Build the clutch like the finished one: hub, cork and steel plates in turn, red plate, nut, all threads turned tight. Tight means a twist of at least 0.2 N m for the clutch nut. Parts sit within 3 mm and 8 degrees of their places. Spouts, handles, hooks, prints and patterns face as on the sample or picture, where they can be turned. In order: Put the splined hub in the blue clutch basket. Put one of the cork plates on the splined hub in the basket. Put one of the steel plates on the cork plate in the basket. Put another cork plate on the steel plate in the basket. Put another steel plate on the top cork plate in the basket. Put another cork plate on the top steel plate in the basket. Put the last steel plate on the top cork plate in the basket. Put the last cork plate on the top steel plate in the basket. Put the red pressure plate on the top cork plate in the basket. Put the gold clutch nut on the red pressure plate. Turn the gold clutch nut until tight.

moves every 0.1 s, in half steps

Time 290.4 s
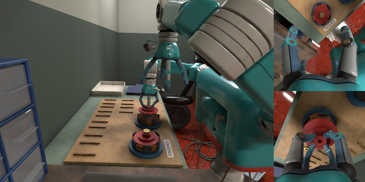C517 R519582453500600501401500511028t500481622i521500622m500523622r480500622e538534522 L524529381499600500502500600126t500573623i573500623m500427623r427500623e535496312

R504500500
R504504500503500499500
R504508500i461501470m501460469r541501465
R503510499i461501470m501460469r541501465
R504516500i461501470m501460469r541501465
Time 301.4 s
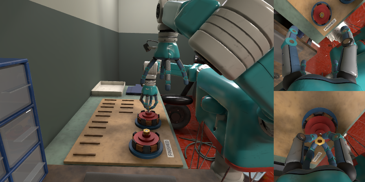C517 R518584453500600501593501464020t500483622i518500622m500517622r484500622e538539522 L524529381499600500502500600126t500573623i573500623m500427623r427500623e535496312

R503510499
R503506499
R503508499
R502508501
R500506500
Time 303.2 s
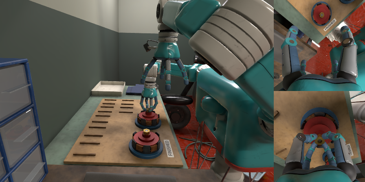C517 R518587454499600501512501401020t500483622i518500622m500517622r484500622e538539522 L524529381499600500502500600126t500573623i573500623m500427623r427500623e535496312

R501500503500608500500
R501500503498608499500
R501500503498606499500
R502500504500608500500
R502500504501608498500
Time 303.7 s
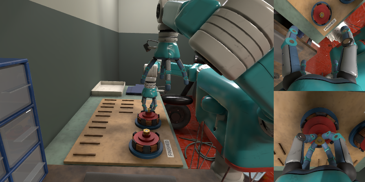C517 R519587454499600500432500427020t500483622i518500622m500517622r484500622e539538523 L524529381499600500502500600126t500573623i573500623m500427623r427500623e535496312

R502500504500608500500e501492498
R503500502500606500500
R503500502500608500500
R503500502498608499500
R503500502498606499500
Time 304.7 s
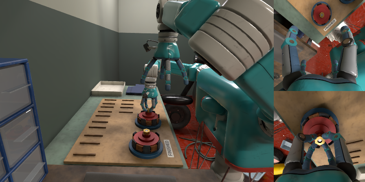C517 R519587454500600501457499591020t500483622i518500622m500517622r485500622e539535523 L524529381499600500502500600126t500573623i573500623m500427623r427500623e535496312

R503500502500564500500
R503500502500536500500
hold
hold
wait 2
R503498502t500516491i477500487m500476486r523500486
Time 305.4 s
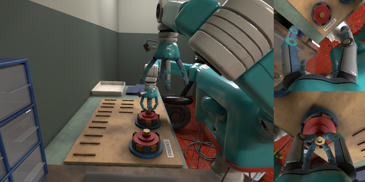C517 R519587454499600500495499600020t500483622i518500622m500517622r484500622e539535523 L524529381499600500502500600126t500573623i573500623m500427623r427500623e535496312

R503498502500496500500t500501500i499500500m500499500r501500500
R503498502500478500500t500499500i501500500m500501500r499500500
R503498502500456500500t500498500i502500500m500502500r498500500
R502500501500428500500t500497499i503500499m500503499r497500499
R503498499500406500500t500496500i504500500m500506500r493500500e500500500
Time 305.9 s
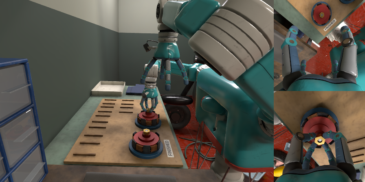C517 R519587454499600500465500594027t500479622i521500622m500520623r482500622e539536523 L524529381499600500502500600126t500573623i573500623m500427623r427500623e535496312

R503498499500396500500t500495500i505500500m500507500
R501496498502396501500t500496501i503500501r494500501
R500498500502396501500m500503501
R500496500500396500500m500501501
R502496501500396500500
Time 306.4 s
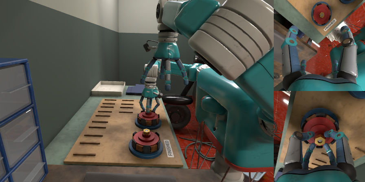C517 R519587454500600500401500516039t500474623i525500623m500527623r475500623e539537523 L524529381499600500502500600126t500573623i573500623m500427623r427500623e535496312

R502496501500396500500m500499500
R501498498500396500500
R501498498499396502500
R500498500499396502500e502496501
R502496501502394501500
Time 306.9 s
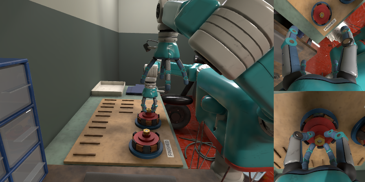C517 R519587454500600500430500428038t500474623i525500623m500526623r475500623e539538523 L524529381499600500502500600126t500573623i573500623m500427623r427500623e535496312

R501496498502396501500
R501498498500396500500
R502498501500396500500
R502496501499394502500
R502496501499394502500
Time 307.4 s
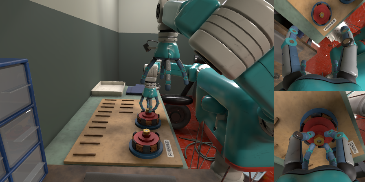C517 R519587454500600500519500402038t500474623i525500623m500526623r475500623e538539523 L524529381499600500502500600126t500573623i573500623m500427623r427500623e535496312

R502498501502396501500
R500498500502396501500
R501498498500396500500
R503498499500394500500
R502496501499396502500
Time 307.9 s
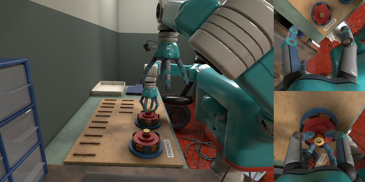C517 R519587454500600500591500459038t500474623i525500623m500526623r475500623e538541522 L524529381499600500502500600126t500573623i573500623m500427623r427500623e535495312

R500496500501394503500
R500496500502396501500
R503498499500396500500e500496500
R503498499500396500500
R502496501499396502500
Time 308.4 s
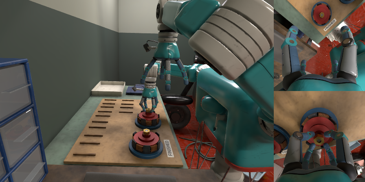C517 R519587454500600501586500551038t500474623i525500623m500526623r475500623e538541522 L524529381499600500502500600126t500573623i573500623m500427623r427500623e535496312

R500496500499398502500
R500498500502416501500
R503498499502440501500
R503498499500468500500
hold
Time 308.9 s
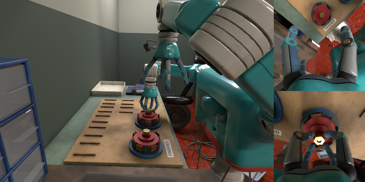C517 R519587454500600501545500589038t500474623i525500623m500526623r475500623e538542522 L524529381499600500502500600126t500573623i573500623m500427623r427500623e535496312

hold
R500496500500500500500
hold
hold
R503498499
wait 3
Rt500505500i496500500m500495500r505500500
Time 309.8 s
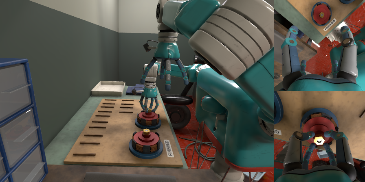C517 R519587454500600501545500589038t500474623i525500623m500526623r475500623e538542522 L524529381499600500502500600126t500573623i573500623m500427623r427500623e535496312

R503500499
Rt500505500i496500500m500495500
R500500500t500505500i496500500m500494500r505500500
Rt500505500i496500500m500494500r505500500
R502498501500502500500t500499500i496500500m500494500r505500500
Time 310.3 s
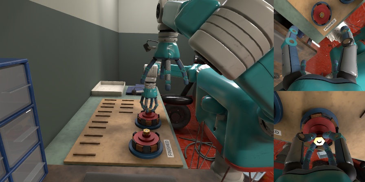C517 R519587454500600501545500589026t500480624i520500623m500520624r481500623e538542522 L524529381499600500502500600126t500573623i573500623m500427623r427500623e535496312

R502498501500514500500t500499500i495500500m500499499r501500500
R502498501500532500500i498500500
R500498500500550500500t500516493i484500491m500480489r519500490
R503498499500566500500t500527484i469500478m500465476r534500476
R503498499500584500500t500528482i467500475m500463473r536500473
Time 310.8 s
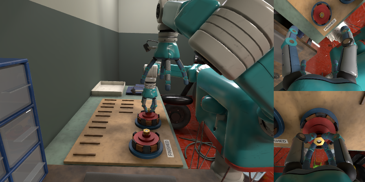C517 R519588454500600501573500569023t500481623i517500622m500517623r483500623e538542522 L524529381499600500502500600126t500573623i573500623m500427623r427500623e535496312

R502496501500600500500t500525485i471500480m500467477r533500477
R502496501500608500500
R502496501500610500500r532500477e499490497
R502496501500610500500t500527483i468500476m500464473r535500473
R502496501500608500500t500528481i466500473m500462470r537500470
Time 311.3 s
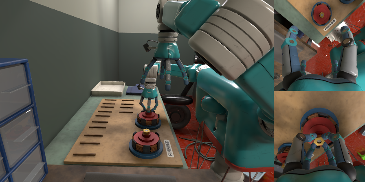C517 R519588454500600500598500480022t500482623i516500622m500517623r483500623e538541523 L524529381499600500502500600126t500573623i573500623m500427623r427500623e535496312

R502496501500608500500t500531478i463500469m500460466r540500466
R502496501500608500500t500532477i462500467m500459464r541500463
R502496501500608500500
R502496501500608500500t500531477
R502496501500608500500e500492500
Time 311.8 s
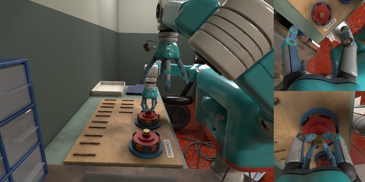C517 R519588454499600501537501407022t500482623i516500622m500517623r483500622e538541522 L524529381499600500502500600126t500573623i573500623m500427623r427500623e535496312

R502496501498610499500
R502496501498608499500
R502496501499608497500
R502496501501608498500
R502496501500608500500e502488501
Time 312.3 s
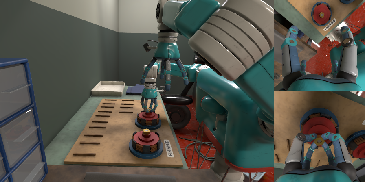C517 R519588454500600501442500418022t500482622i516500622m500517623r483500622e538540522 L524529381499600500502500600126t500573623i573500623m500427623r427500623e535496312

R502496501500608500500
R502496501500610500500
R503496502500610500500
R503496502498608499500
R502496501498608499500
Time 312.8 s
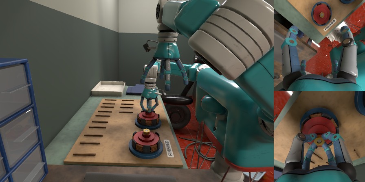C517 R519588454499600501400499494022t500482622i516500622m500517623r484500622e538538523 L524529381500600500502500600126t500573623i573500623m500427623r427500623e535496312

R502496501500608500500
R503494502500608500500e502490501
R502496501500610500500
R502496501500610500500
R502494501500604500500
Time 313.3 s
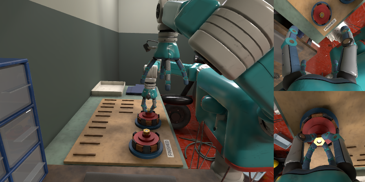C517 R519588454500600501449499586022t500482622i516500622m500517623r484500622e538537522 L524529381499600500502500600126t500573623i573500623m500427623r427500623e535496312

R502494501500588500500
R502494501499564502500
R502494501499534502500
hold
Ri462500466m499459465
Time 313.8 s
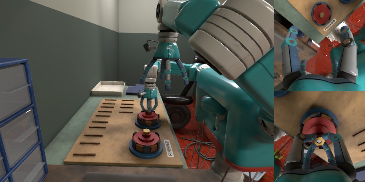C517 R519588454500600501495499600022t500482622i516500622m500517623r484500622e538536523 L524529381499600500502500600126t500573623i573500623m500427623r427500623e535496312

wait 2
Rt500518490i477500486m499475486r525500485
R502492501500496500500t500501500i499500500m500499500r501500500
R502492501500478500500t500499500i501500500m500501500r499500500
R503494499500456500500t500498500i502500500m500502500r498500500
R503496499499428502500t500497499i503500499m500503499r497500499e502494501
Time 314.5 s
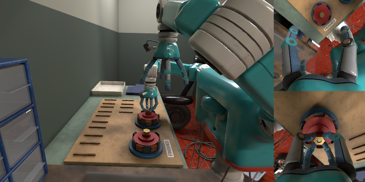C517 R519587454500600501473499596027t500479623i520500623m500519623r480500623e538536523 L524529381499600500502500600126t500573623i573500623m500427623r427500623e535496312

R503496499499408502500t500495499i505500499m500507499r494500499
R503496499500398500500t500496500i506500500m500506500r493500499
R502498501500396500500r495500500
R500498500500394500500i503500501
R500496500502394501500t500499500
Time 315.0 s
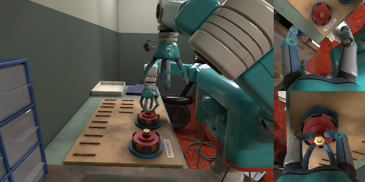C517 R519587454500600500406500535037t500475623i526500623m500525623r474500623e539537523 L524529381499600500502500600126t500573623i573500623m500427623r427500623e535496312

R503496499502396501500r500500501
R503498499500396500500
R503498499500396500500
R500496500499396502500
R500496500499394502500
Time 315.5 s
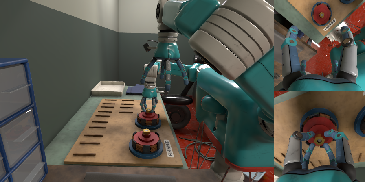C517 R519587454500600500417500444038t500474623i526500623m500525623r474500624e538539523 L524529381499600500502500600126t500573623i573500623m500427623r427500623e535496312

R502496501502394501500
R503498499502396501500
R503498499500396500500e500498500
R503496499500396500500
R500496500500396500500
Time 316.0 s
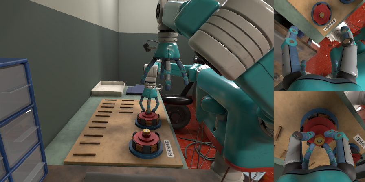C517 R519587454500600500498500400038t500474623i526500623m500525623r474500624e538539523 L524529381499600500502500600126t500573623i573500623m500427623r427500623e535496312

R501496498500396500500
R502496501499398502500
R502496501501396503500
R502498501502396501500
R501498498500396500500
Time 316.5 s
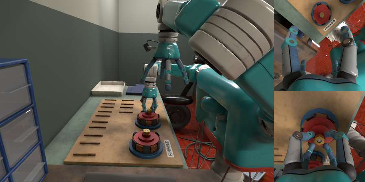C517 R519587454500600501580501441038t500474623i526500623m500525623r474500624e538541522 L524529381499600500502500600126t500573623i573500623m500427623r427500623e535496312

R501496498500396500500
R503496499499396502500
R503496499501396503500e500500500
R502498501502394501500
R502498501500398500500
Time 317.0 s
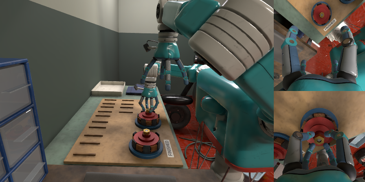C517 R519587454499600501597500522038t500474623i526500623m500525623r474500624e538542522 L524529381499600500502500600126t500573623i573500623m500427623r427500623e535496312

R503496499500418500500
R502496501500440500500
R501498498500466500500
hold
hold
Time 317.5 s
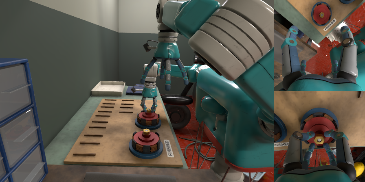C517 R519587454500600500577500564038t500474623i526500623m500525623r474500624e538542522 L524529381499600500502500600126t500573623i573500623m500427623r427500623e535496312

R502496501
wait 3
Rt500504500i495500500m500495500r506500499
R502500501
Ri495500500m500495500r506500500
R503500499t500504500i495500500m500495500r505500500
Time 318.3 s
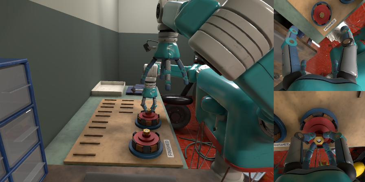C517 R519587454500600500577500564029t500478623i522500623m500521623r479500623e538543522 L524529381499600500502500600126t500573623i573500623m500427623r427500623e535496312

Rt500504500i495500500m500495500r505500500
R501498498500502500500t500504500i495500500m500495500r506500500
R500498500500514500500t500499500i495500500m500499500r501500500
R502498501500530500500t500511495i483500491m500482491r518500491
R502498501500550500500t500523487i468500478m500467477r533500477
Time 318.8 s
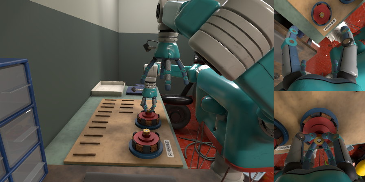C517 R519587454500600500586500551023t500481623i517500623m500517623r482500624e538543522 L524529381499600500502500600126t500573623i573500623m500427623r427500623e535496312

R500498500500566500500t500524486i469500477m500467476r534500476e502492504
R500498500500586500500r533500476
R500498500500600500500m500469477
R502496501500606500500t500524484i467500474m500465473r535500472
R502496501500608500500t500523486i468500477m500467476r534500475
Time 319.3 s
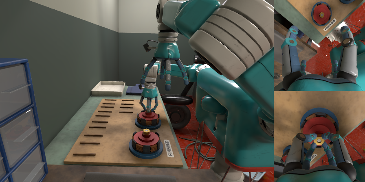C517 R519587454500600500595500469021t500482622i516500622m500517623r483500623e538541523 L524529381499600500502500600126t500573623i573500623m500427623r427500623e535496312

R500496500500608500500t500525483i465500472m500464471r537500470
R502496501500608500500t500528480i463500467m500461466r539500465
R502496501500608500500t500529479i461500465m500460464r541500463e499490497
R502496501501608498500
R502496501500610500500
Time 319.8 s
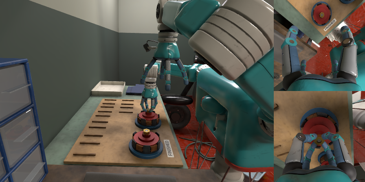C517 R519588454500600501527501404021t500482622i516500622m500517622r483500623e538540522 L524529381499600500502500600126t500573623i573500623m500427623r427500623e535496312

R502496501500608500500
R501496503498608499500
R501496503498608499500
R502496501500610500500
R502496501501608498500e500486500
